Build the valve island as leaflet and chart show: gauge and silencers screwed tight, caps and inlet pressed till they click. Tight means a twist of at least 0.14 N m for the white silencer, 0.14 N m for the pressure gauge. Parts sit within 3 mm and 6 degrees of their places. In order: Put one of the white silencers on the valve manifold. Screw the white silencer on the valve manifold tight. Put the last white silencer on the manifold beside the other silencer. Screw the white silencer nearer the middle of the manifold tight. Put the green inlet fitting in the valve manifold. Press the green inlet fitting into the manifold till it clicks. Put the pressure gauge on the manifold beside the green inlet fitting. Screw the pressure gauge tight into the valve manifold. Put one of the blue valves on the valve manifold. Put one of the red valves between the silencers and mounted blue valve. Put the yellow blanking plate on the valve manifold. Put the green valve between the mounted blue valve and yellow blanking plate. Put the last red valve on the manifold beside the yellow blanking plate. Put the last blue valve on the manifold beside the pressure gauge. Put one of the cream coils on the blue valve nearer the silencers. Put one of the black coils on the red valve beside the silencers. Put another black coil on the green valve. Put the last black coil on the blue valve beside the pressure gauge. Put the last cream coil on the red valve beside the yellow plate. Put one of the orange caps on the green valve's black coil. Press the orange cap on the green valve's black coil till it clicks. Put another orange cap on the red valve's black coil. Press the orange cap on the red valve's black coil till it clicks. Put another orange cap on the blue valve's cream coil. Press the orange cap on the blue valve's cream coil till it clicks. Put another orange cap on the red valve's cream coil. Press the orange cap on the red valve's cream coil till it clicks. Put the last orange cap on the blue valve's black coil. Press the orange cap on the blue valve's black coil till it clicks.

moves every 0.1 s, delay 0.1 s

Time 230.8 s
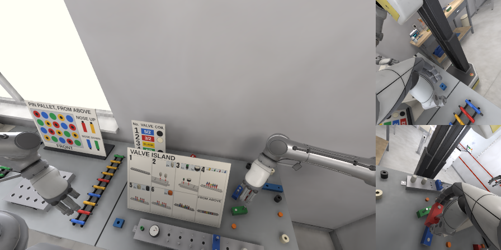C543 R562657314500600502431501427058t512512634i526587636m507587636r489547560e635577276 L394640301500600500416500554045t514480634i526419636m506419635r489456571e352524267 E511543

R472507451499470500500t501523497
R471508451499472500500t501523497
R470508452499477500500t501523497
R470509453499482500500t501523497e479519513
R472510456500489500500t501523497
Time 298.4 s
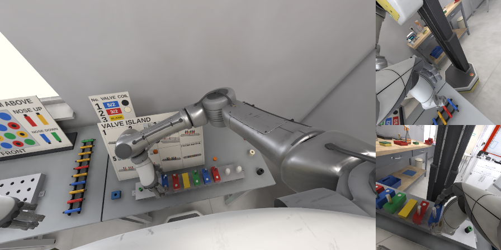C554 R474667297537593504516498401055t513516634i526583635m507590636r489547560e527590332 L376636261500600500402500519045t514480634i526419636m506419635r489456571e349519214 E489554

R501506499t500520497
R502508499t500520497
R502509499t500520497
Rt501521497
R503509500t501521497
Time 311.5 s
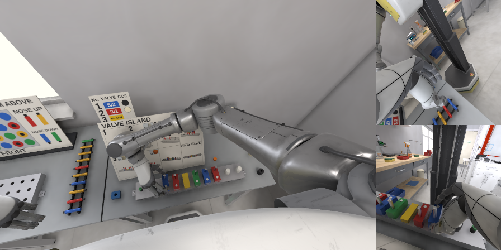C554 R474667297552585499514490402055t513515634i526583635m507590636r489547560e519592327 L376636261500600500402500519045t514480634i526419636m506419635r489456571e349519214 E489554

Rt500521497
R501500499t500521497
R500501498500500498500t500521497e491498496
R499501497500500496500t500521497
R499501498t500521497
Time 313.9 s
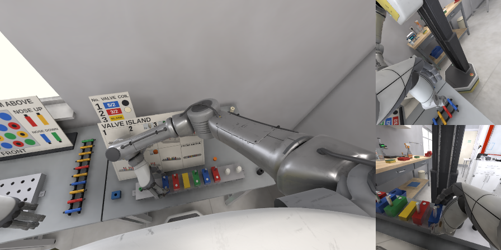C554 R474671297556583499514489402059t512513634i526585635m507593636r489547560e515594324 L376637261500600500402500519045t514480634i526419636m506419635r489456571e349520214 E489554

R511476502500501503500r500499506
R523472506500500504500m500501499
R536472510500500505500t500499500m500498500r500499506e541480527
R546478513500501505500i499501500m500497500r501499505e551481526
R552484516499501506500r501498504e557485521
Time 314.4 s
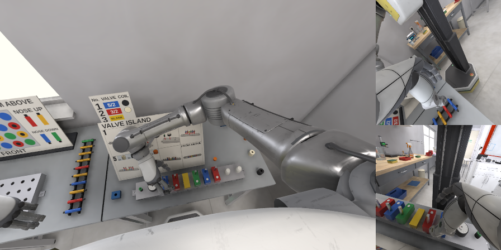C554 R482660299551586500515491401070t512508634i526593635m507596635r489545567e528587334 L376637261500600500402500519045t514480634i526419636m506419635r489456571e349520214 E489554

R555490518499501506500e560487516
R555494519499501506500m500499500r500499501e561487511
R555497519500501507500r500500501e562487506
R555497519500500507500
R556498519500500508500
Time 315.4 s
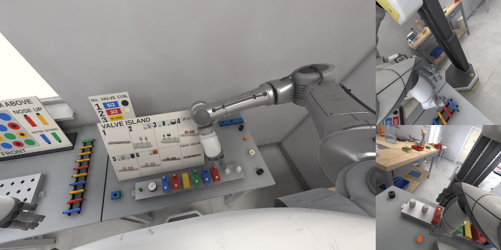C554 R535655318525597499514495401069t512508634i525593635m507593635r489544571e593572336 L375636261500600500402500519045t514480634i526419636m506419635r489456571e348520214 E489554

R554503519500500507500
R554504520501500507500
R555507520501500507500
R554509519501501507500
R551512517500501506500
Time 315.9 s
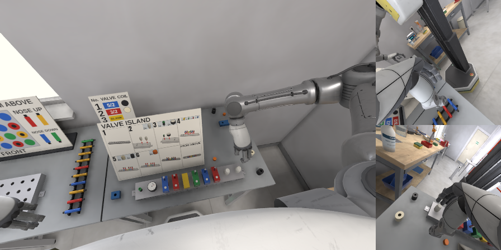C554 R562657329511599499515498401069t512508634i525593635m507593635r489544571e616563324 L375637261500600500402500519045t514480634i526419636m506419635r489456571e348520214 E489554

R546516516500500506500
R535521512501500505500e509501491
R523522508501500504500e503505496
R511518504e499509499
R504512501501500501500
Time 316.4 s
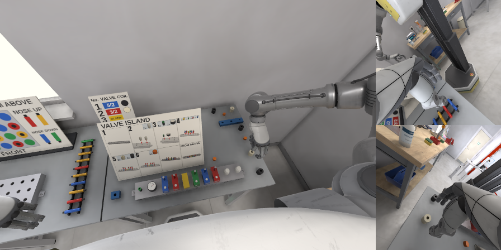C554 R582666336501600499514499401069t512508634i525593635m507593635r489544571e623562316 L375636261500600500402500519045t514480634i526419636m506419635r489456571e347520214 E489554

R501506499
R500502498
hold
hold
hold
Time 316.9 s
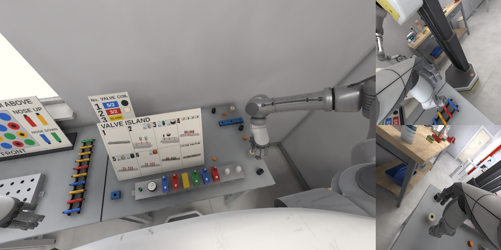C554 R583670336500600500514500401069t512508634i525593635m507593635r489544571e623564316 L375636261500600500402500519045t514480634i526419636m506419635r489456571e348520214 E489554

hold
hold
R500499500
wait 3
R500500498t501503500i500496500m500496500
R499500498t501507500i500492500m500493500
R499501498t502510500i500489500m500490500
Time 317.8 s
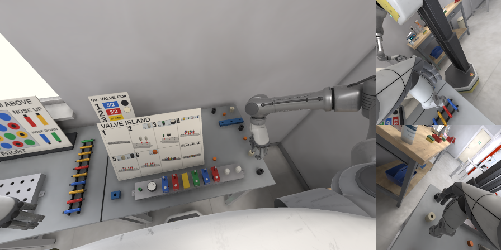C554 R582670336500600500514500401068t512509634i525593635m507593635r489544571e623564316 L375636261500600500402500519045t514480634i526419636m506419635r489456571e348520214 E489554

R499501498t502511500i500489500m500489500
R500502498499499500500t502510500i500490500m500489500
R500503499t501508500i500496500m500495500
R500504499t500502500i500497500m500496500
R500505499t500502500m500499500
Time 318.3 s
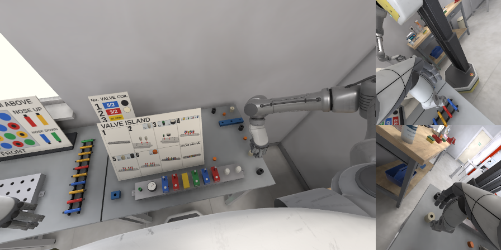C554 R582671336500600499515499401038t514523634i525577635m507578635r489544571e623565316 L375636261500600500402500519045t514480634i526419636m506419635r489456571e348520214 E489554

R500505499t500503499i500497500m500496499r500500499
R501506499t500500501i501500500m500499500r500499500
R501507499t500503500i500499500m500498500r499500500
R501507499t500500501i500501500m500502500r500500501
R500508499m500501500
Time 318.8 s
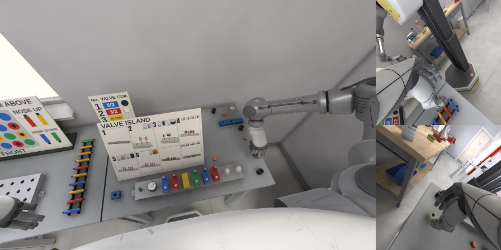C554 R582674336500600499515499401034t514525634i526576635m507575635r489543571e622567316 L375636261500600500402500519045t514480634i526419636m506419635r489456571e348520214 E489554

R500509499t500499500
R500509499
R501508499
R501505499
R500503499
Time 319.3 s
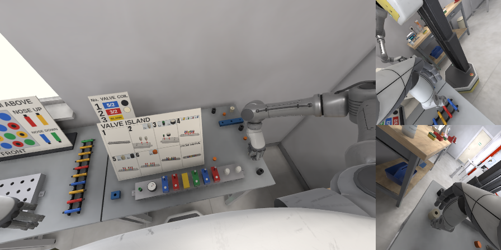C554 R582678336500600499515499401035t514525634i525576635m507576635r489543572e620571317 L375636261500600500402500519045t514480634i526419636m506419635r489456571e348520214 E489554

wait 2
R501499500
hold
Rt500502500i500499500m500498500
Rt501506500i500496500m500495500
hold
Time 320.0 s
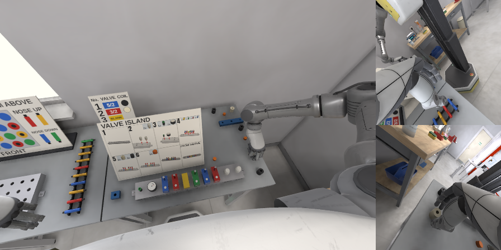C554 R582679336500600499515499401034t514526634i525576635m507575635r489543572e620571317 L375636261500600500402500519045t514480634i526419636m506419635r489456571e348520214 E489554

Rt501505500i500496500m500495500
Rt501504500i500496500m500495500
Rt501504500i500496500m500495500
Rt501504500i500496500m500495500
Rt500499500i500496500m500500499
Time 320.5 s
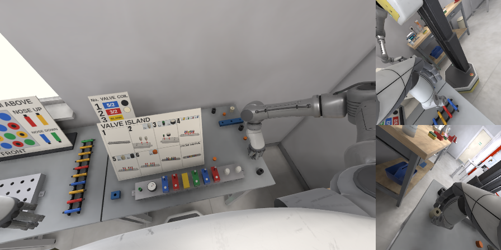C554 R582679336500600499515499401021t515532635i525570635m507569636r489543572e620571317 L375636261500600500402500519045t514480634i526419636m506419635r489456571e348520214 E489554

Ri500498500m500501499
Rt501510497i500498499m500495498r500500499
R500499499t502519494i499495498m499491497r500500497
R500496499t502515496i499497499m500493498
R500490499t501514496i499494498m500492497r500500497
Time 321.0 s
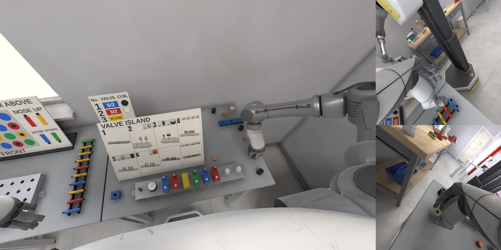C554 R582679336500600499515499401018t516534634i526568635m507568635r489544570e620571317 L375636261500600500402500519045t514480634i526419636m506419635r489456571e348520214 E489554

R499481498t501514496i499493498m500492497r500500497
R495473496t501514496r500500497
R486467492t501515496r500500497e504479502
R476465488t501517495m499491496r500500497
R466466485t502519494i498492498m499490496r500501497
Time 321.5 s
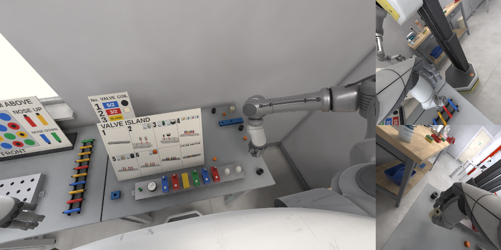C554 R577667334500600500515500401017t516534634i526568635m507567635r489544565e622565316 L375636261500600500402500519045t514480634i526419636m506419635r489456571e347520214 E489554

R460469482t502521493i498491497m499489495r500501497
R457472479t502520493r500501497
R456475479t501520494i499490497
R455478479t501520493m500489496r500501498
R454479479t501520493r499502499e479501518
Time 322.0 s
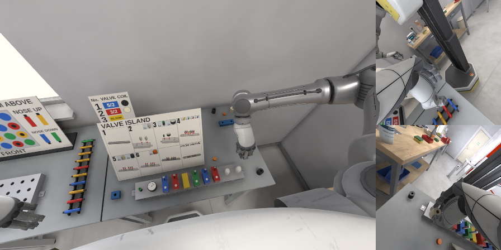C554 R557653325501600500515500401017t516535634i525568635m506567635r489545561e619560321 L375636261500600500402500519045t514480634i526419636m506419635r489456571e348520214 E489554

R453481478t501520493e476503519
R453484478t501520493e472505520
R453487478t501520493
R454491479t501520493
R459499481t501520493
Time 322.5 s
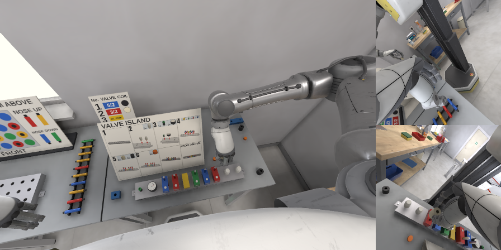C554 R535645316501600500515500401017t516535634i526568635m506567635r488547560e606563331 L375637261500600500402500519045t514480634i526419636m506419635r489456571e348520214 E489554

R467507484t501520493
R479515489t501520493
R489519493t501520493m500489495
R496518497t501520493
R500512498t501520493
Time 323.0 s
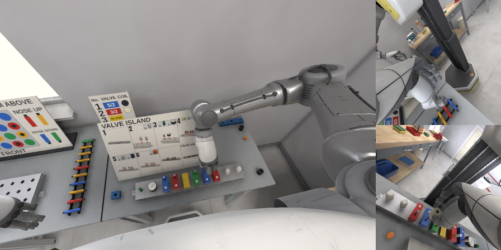C554 R519651309501600499515499401017t516535634i526568635m506567635r488547560e594572335 L375637261500600500402500519045t514480634i526419636m506419635r489456571e348520214 E489554

R501506499t500520493
Rt500513496i499494498m500492497
Rt500513496
Rt500514496
Rt500514496
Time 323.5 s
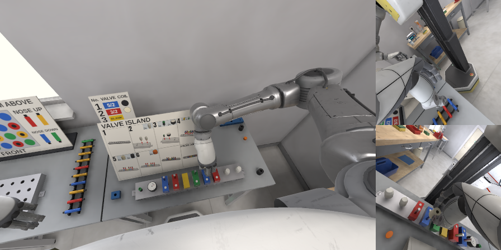C554 R519653309500600499515499401017t516534634i526568635m507567635r488547560e593574335 L375637261500600500402500519045t514480634i526419636m506419635r489456571e348520214 E489554

R502499499t500514496
R503499499t500514496
Rt500514496
Rt500514496
Rt500514496
Rt500514496
Rt500514496
R501500499500500501500t500514496
R499502499499500503500t500514496
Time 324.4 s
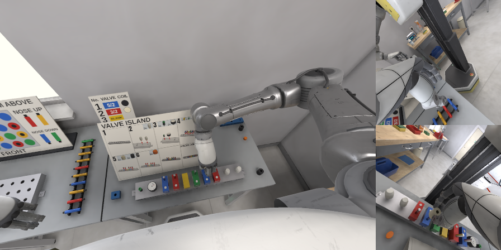C554 R519653309500600499515499401017t516534634i526568635m507567635r488547560e593574335 L375637261500600500402500519045t514480634i526419636m506419635r489456571e348520214 E489554

R499504498498500503500t500514496
R500505498t500514496
R501505499t500514496
R501505499t500514496
R501506499t500514496
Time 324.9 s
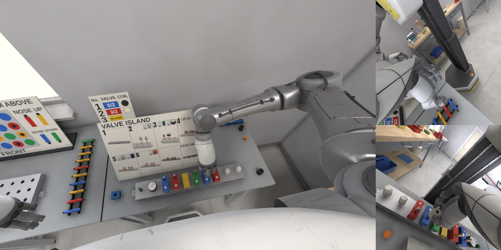C554 R519655309497600497515498401017t516534634i526568635m507567635r488547560e593576334 L375637261500600500402500519045t514480634i526419636m506419635r489456571e348520214 E489554

R501507499t500514496m499491496
R501509499t500514496
R501511499t500514496
R501513499t500514496
R501514499t499514496
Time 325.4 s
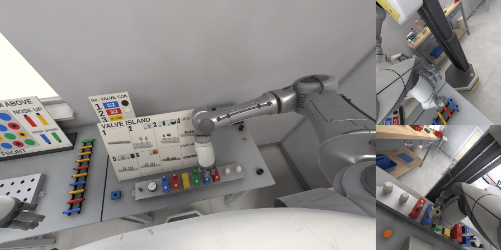C554 R518660308497600497515498401017t516534634i526568635m506567635r488547560e593579333 L375637261500600500402500519045t514480634i526419636m506419635r489456571e348520214 E489554

R501512500t499514496e496505500
R501509499t499514496e496502501
R501505499t499514496e498502500
Rt499514496e499502499
Rt499515495m500491496
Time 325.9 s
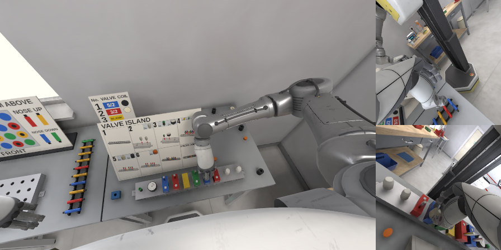C554 R518665308497600497515498401017t516534634i526568635m506567635r488547560e592581333 L375637261500600500402500519045t514480634i526419636m506419635r489456571e348520214 E489554

Rt500518495i498493498m500490496
Rt499514496i499495499m500492497
Rt499507498i499497499m500496498
R502500500t500499500i501500500m499500500
Rm500501500
R502500500i500501500
R502497500t500499500i500501500m500501500
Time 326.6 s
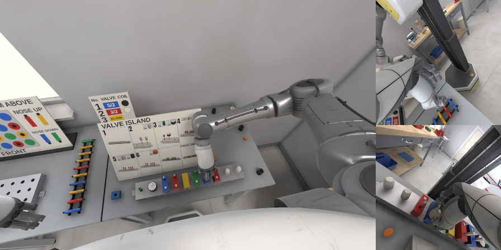C554 R519665309497600497515498401020t515532634i526568635m506568635r488547560e592581333 L375637261500600500402500519045t514480634i526419636m506419635r489456571e348520214 E489554

R502493499i500502500m500501500
R503485499t499495500i500505500m500505500
R505476499t499494500i500507500m500508500r500498505
R512472500i500505500m500506500r501497507
R523475500r501497507
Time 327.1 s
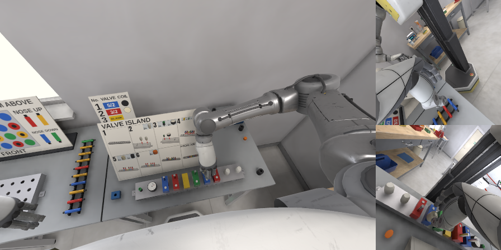C554 R520658309497600498515498401031t515527634i526575635m506575635r489545563e594578333 L375637261500600500402500519045t514480634i526419636m506419635r489456571e348520214 E489554

R537481501500500499500r500499506
R549488502m501500500r500500504
R556495502r500500503
R559501502500500499500e541478476
R559505502501500499500
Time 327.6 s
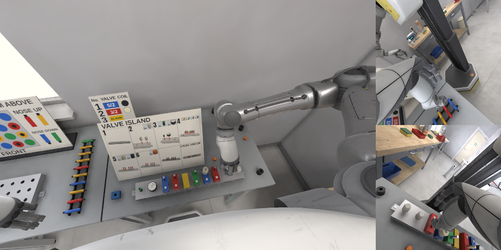C554 R541651310497600498515498401034t514525634i526576635m507576635r489543571e611567326 L375637261500600500402500519045t514480634i526419636m506419635r489456571e348520214 E489554

R558507503
R557510503
R556512502
R555516502501500498500
R552519502
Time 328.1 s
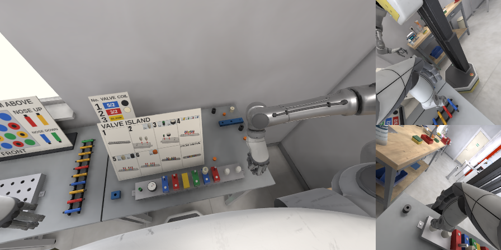C554 R570656311498600499514499401034t514525634i526576635m507576635r489543571e629558311 L375637261500600500402500519045t514480634i526419636m506419635r489456571e348520214 E489554

R544523502
R531525501
R518523500e499508500
R507517500501500499500
R501510499
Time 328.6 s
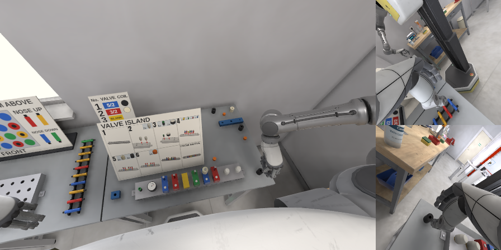C554 R587668312499600499514499401034t514525634i526576635m507576635r489543571e633558304 L375636261500600500402500519045t514480634i526419636m506419635r489456571e347520214 E489554

hold
hold
hold
hold
hold
R499500500
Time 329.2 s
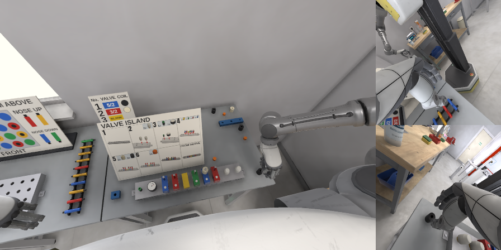C554 R587670312500600500514500401034t514525634i526576635m507576635r489543571e633559305 L375636261500600500402500519045t514480634i526419636m506419635r489456571e348520214 E489554

hold
hold
hold
R500505498
R499511498
R499517498
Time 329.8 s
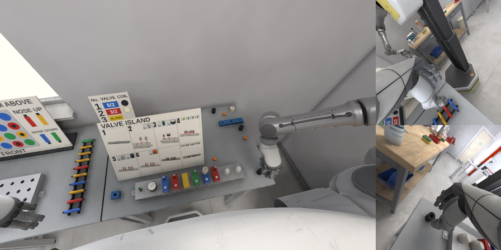C554 R587670312500600500514500401034t514525634i526576635m507576635r489543571e633560305 L375636261500600500402500519045t514480634i526419636m506419635r489456571e348520214 E489554

R500519498
R500517498
R501512499
R500506499
hold
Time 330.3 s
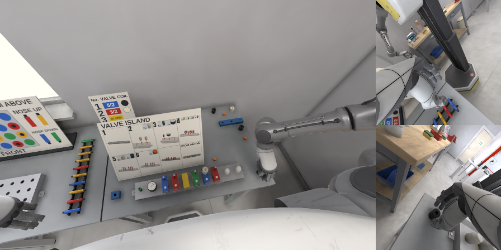C554 R586679311500600500514500401034t514525634i526576635m507576635r489543571e631566306 L375636261500600500402500519045t514480634i526419636m506419635r489456571e348520214 E489554

hold
hold
Rt501504500i499498500m500497500
Rt501505500i499496500m500495500
Rt501505500
Rt501505500i500496500m500495500
